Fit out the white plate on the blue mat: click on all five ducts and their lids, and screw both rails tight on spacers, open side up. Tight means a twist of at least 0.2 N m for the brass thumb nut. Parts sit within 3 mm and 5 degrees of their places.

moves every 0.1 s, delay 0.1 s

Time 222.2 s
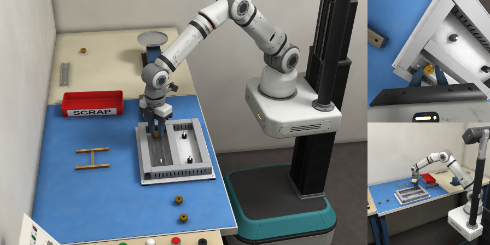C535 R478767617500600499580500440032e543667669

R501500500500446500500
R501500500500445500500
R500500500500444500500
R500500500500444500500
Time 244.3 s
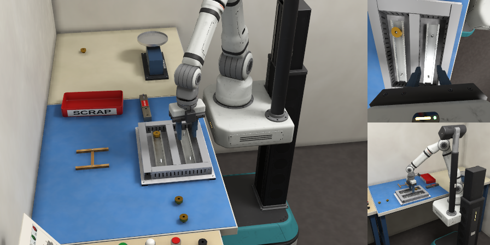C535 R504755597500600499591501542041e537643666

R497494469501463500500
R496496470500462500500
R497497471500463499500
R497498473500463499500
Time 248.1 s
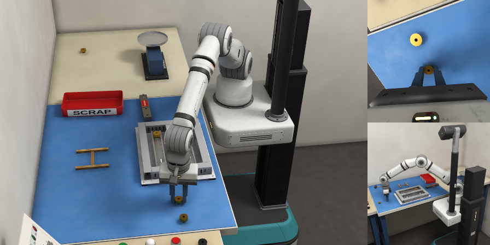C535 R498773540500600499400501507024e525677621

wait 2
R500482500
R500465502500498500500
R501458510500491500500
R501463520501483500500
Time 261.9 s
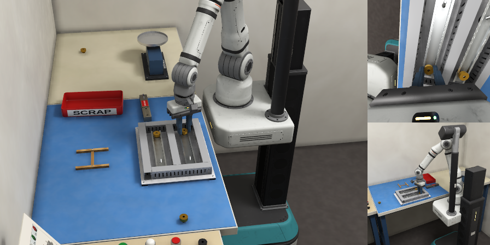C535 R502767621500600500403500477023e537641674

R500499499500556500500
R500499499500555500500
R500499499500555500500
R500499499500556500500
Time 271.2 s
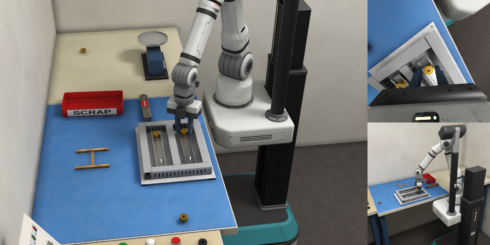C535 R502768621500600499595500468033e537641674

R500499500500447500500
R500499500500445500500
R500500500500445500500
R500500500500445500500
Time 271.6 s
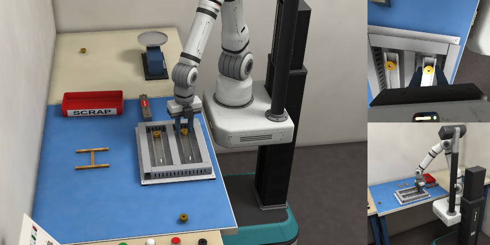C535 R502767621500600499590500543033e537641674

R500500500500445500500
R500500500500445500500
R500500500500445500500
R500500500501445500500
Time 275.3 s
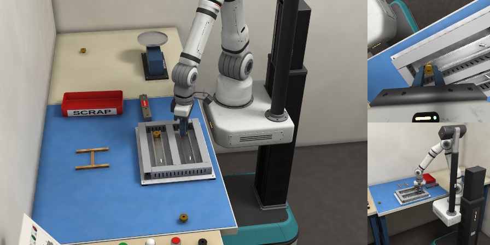C535 R502768621500600499458499409023e537641674

R500500499500555500500
R500499499500555500500
R500499499500555500500
R500500499500555500500
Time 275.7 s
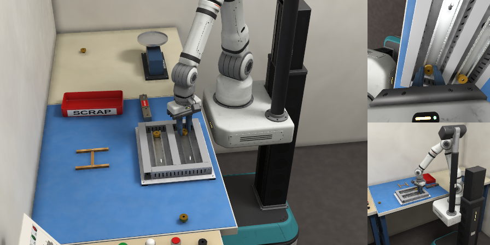C535 R502768621500600499405500468023e537641674

R500500499500555500500
R500500499500555500500
R500500499500555500500
R500499499501555500500
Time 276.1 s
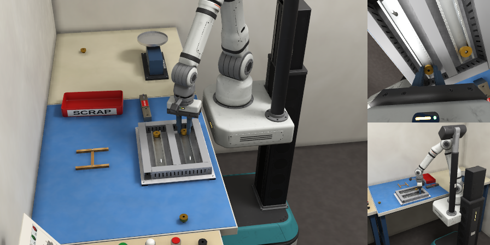C535 R502768621500600499407501537023e537641674

R500499499501555500500
R500500499500555501500
R500500499500555501500
R500500499500555501500
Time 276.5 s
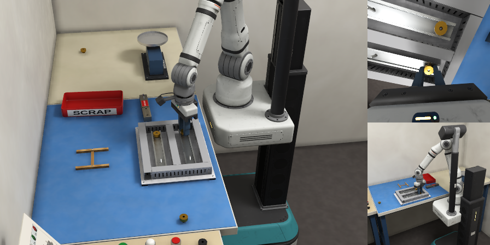C535 R502768621500600500464501593023e537641674

R500500500500555500500
R500499500500555500500
R500500500500555500500
R500500500500555500500
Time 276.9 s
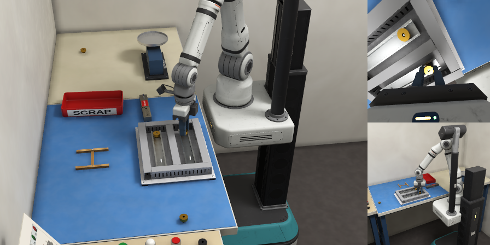C535 R502768621500600499543500590023e537641674

R500499500500555500500
R500499500500555500500
R500499500501555500500
R500499500501553500500
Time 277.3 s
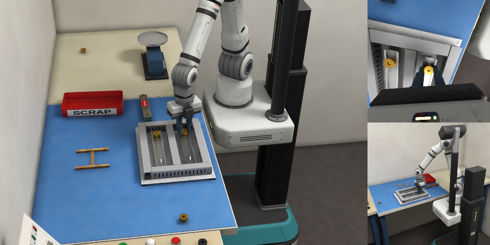C535 R502768621500600499595500531023e537641674

R500499500500544500500
R500499500500532501510
R500499500500517500500
R500500500500506500500
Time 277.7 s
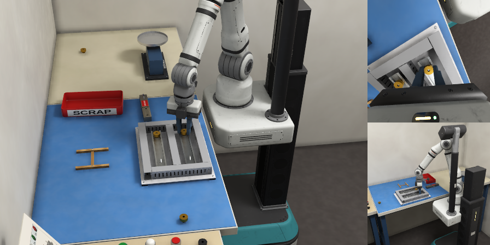C535 R502768621500600499594500465030e537641674

hold
R500500500500496500500
R500499500500477500500
R500500500500456500500
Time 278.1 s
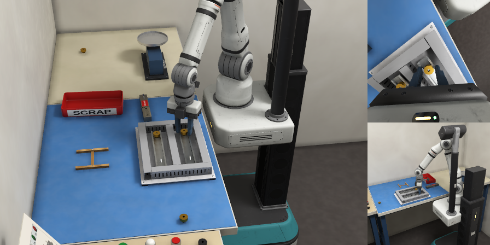C535 R502768621500600499595500468033e537641674

R500500500500446500500
R500500500500445500500
R500500500500444500500
R500500500500444500500
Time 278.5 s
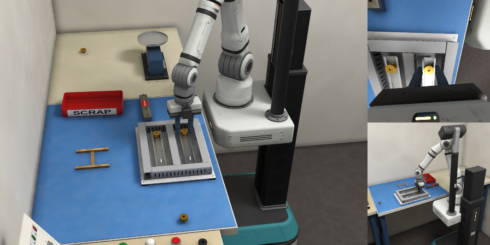C535 R502768621500600500594500535033e537641674

R500500500500444499500
R500499500500444499500
R500500500500445500500
R500500500500445500500
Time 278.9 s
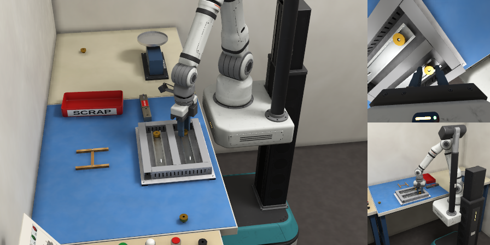C535 R502768621500600500538500593033e537641674

R501500501500444500500
R500500500500444500500
R500499500500444500500
R500500500500444500500
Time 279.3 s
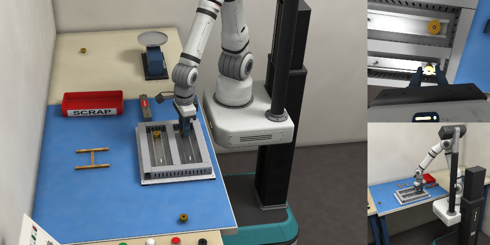C535 R502768621500600499458500591033e537641674

R500500500500444500500
R500500500500444500500
R500499500500445500500
R500500500500447500500
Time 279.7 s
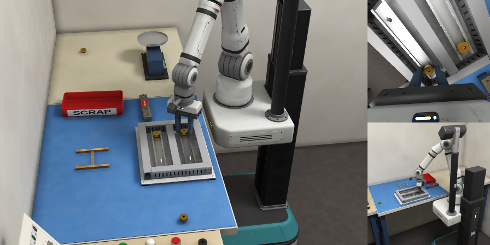C535 R502768621500600499405500530033e537641674

R500500500501455500500
R500500500501467500500
R500500500500482500500
hold
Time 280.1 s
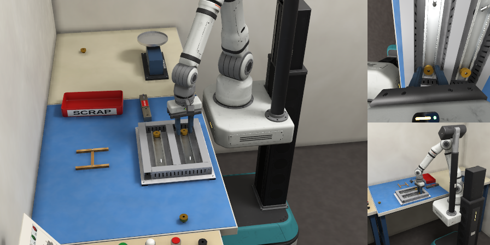C535 R502768621500600500406500466033e537641674

hold
R500499500500501500467
hold
hold
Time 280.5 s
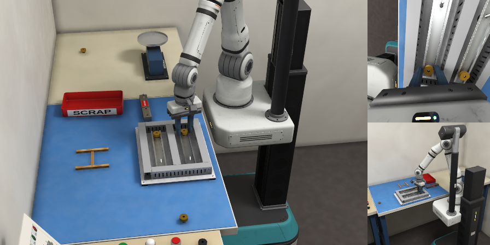C535 R502768621500600500408500461032e537641674

hold
hold
hold
R500500500500518500500
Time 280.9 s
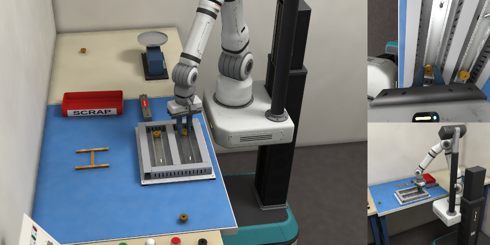C535 R502767621500600500408500461023e537641674

R500500500500537500500
R500500500500544500500
R500500500500545500500
R500500500500545500500
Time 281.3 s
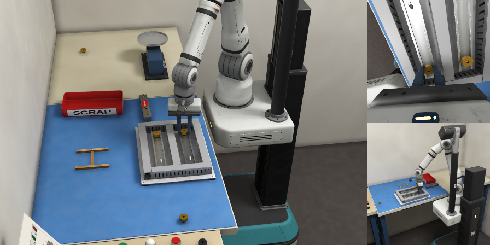C535 R502767621500600500401500511023e537641674

R500500500500545500500
R500500500500545500500
R500500500500545500500
R500500500500545500500
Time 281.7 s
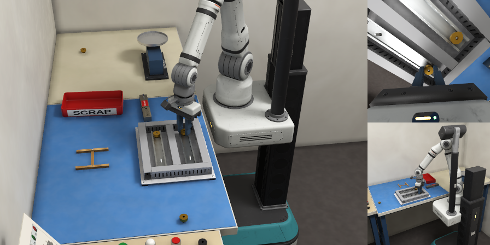C535 R502768621500600500429500570023e537641674

R500500500500544500500
R500500500500538500500
R500500500500531500500
R500500500500528500500
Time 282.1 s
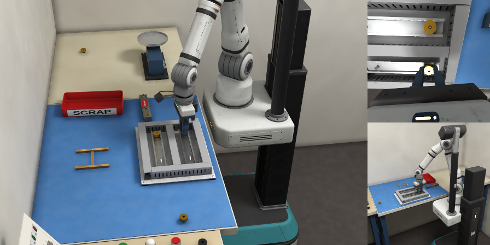C535 R502768621500600499481501598023e537641674

R500500500500528500500
R500500500500528500500
R500500500500527501500
R500500500500527501500
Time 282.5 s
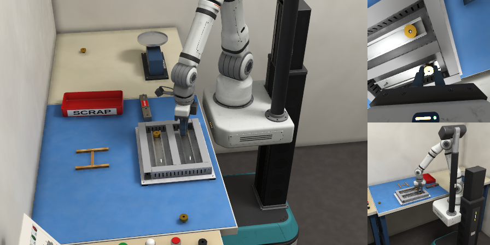C535 R502768621500600499527501596023e537641674

R500500500500527500500
R500500500500528500500
R500500499500528500500
R500500499500528500500
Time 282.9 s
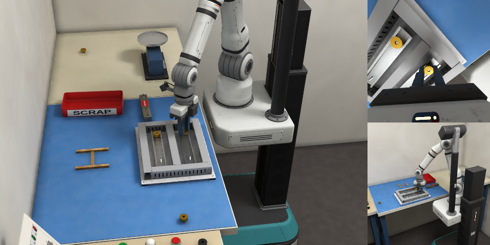C535 R502768621500600499559500581023e537641674

R500500500500500500500
hold
hold
hold
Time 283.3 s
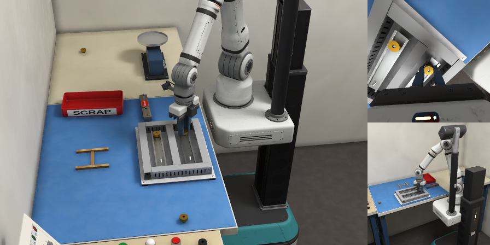C535 R502768621500600500563500578023e537641674

hold
R500500500500501500500
R500500500500508500500
R500500500500516500500
R500500500500520500500
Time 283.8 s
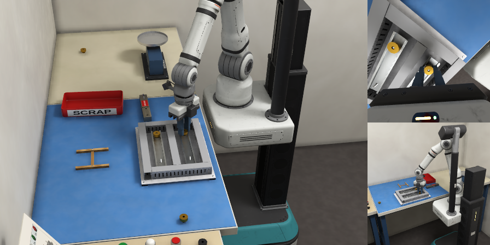C535 R502768621500600499571500571023e537641674

R500500500500519500500
R500500500500513500500
hold
hold
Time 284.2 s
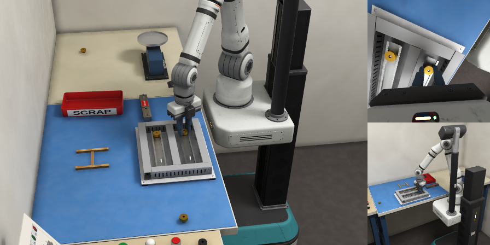C535 R502768621500600499582500557023e537641674

R500500500500501500510
hold
hold
hold
hold
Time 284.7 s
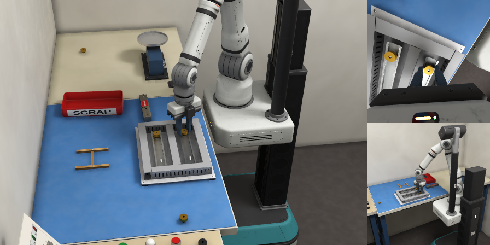C535 R502768621500600499582500557033e537641674

hold
R500483499500499500500
R500468496500495500509
R500462482500485500500
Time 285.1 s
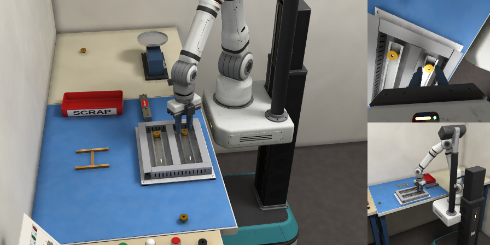C535 R502763620500600499582500558033e538641676

R499467465500474500500
R499476452500466500500
R500484449500462500500
R500490449500461500500
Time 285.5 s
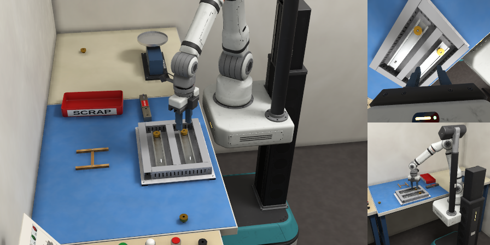C535 R502750602500600499546500589042e539642672

R499494450500461500500
R499496452500461500500
R500498454499461499500
R500500455499461499500
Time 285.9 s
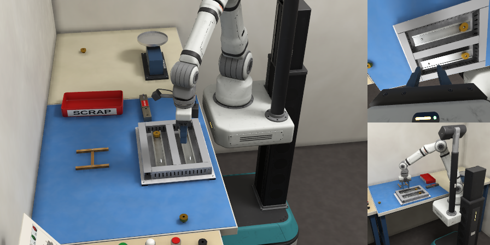C535 R502748582500600500489500599042e535647658

R500501456500461500500
R499502456500461500500
R500503456499461500500
R499504456499461500500
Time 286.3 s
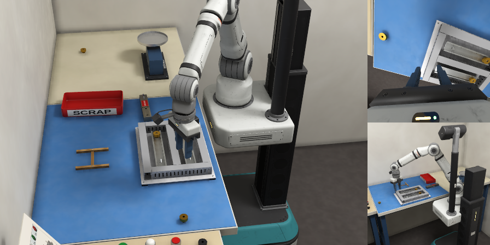C535 R502748565500600500442500582042e532653647

R500505455499461500500
R500508453500461500500
R499510452500461500500
R499514450499461500500
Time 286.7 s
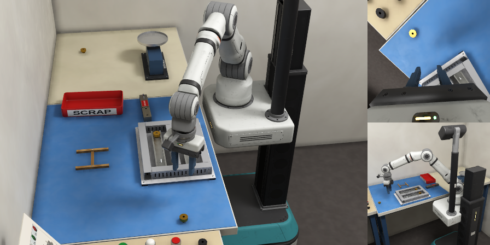C535 R502751545500600500407500536042e530664632

R500518449499461500500
R500526454499465500500
R500533463499471500500
R500529479499482500500
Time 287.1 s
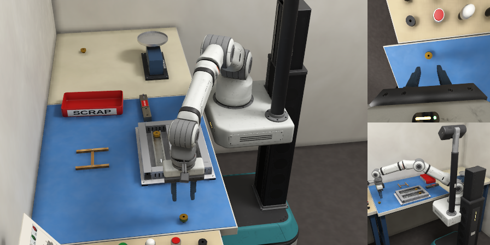C535 R502762523501600500402501478042e527689612

R500520493
R499509500499499500500
R499503501
hold
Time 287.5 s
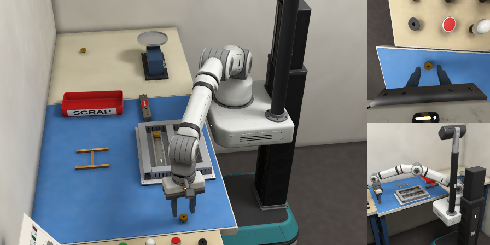C535 R502768521501600499404500472042e526693610

R500500500
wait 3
R501502500
R501506500
R501509499
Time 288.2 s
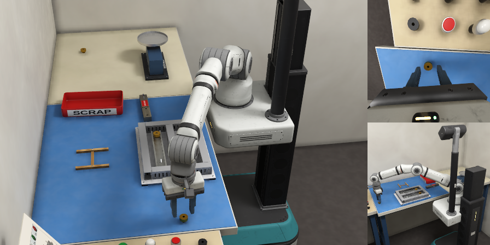C535 R502768521501600499404500472042e526693610

R501510499500499500489
R501509500
R500506500
R500503500
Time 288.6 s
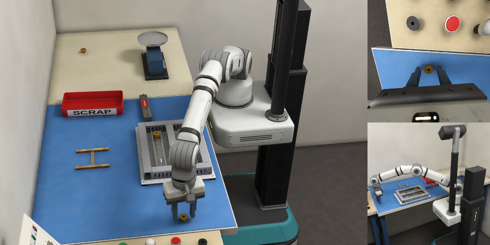C535 R502772521501600499404500471036e526695609

hold
hold
R500499500500500500469
hold
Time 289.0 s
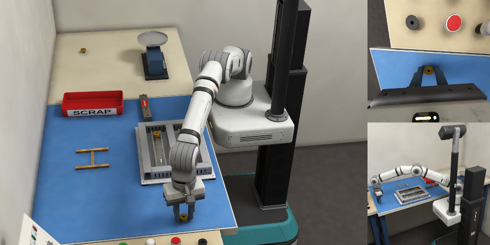C535 R502773521501600499404500472027e526695609

hold
hold
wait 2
R500483500
R499466502500499500500
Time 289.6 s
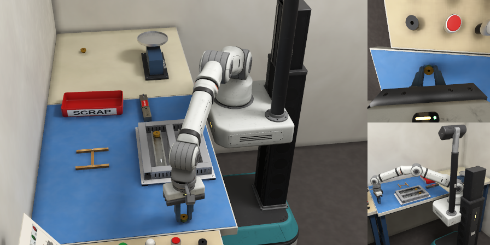C535 R502773521501600499404500472024e526695609

R498460508500493501500
R495465516500484501500
R491473528501474500500
R488479539501466500500
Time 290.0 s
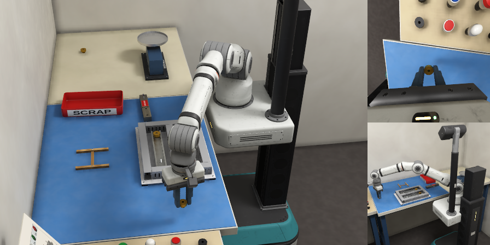C535 R501757526500600499410499456024e527683616

R488486542500462500500
R488490541500462500500
R489494539501462500500
R489496537501461500500
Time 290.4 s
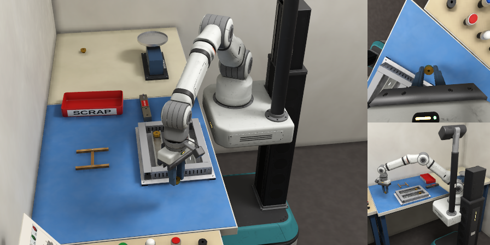C535 R496752541500600499441499420024e526670627

R489497537501461500500
R488498537500461500500
R489499538500461500500
R489501539501462500500
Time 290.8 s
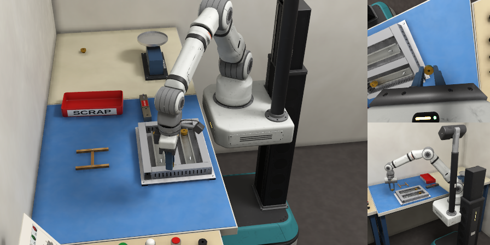C535 R491751557500600499494499400024e526661638

R488505541501462500500
R487509542500462500500
R488515538500467500500
R491519530501473500500
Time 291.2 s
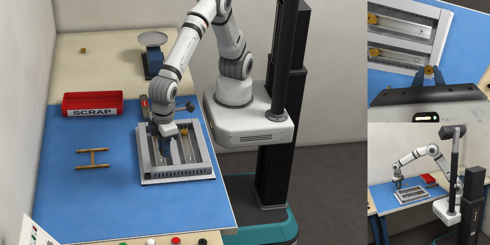C535 R486753575500600499548499413024e525654648

R495519516501484500500
R498515506500493500500
R500509501
R501505500
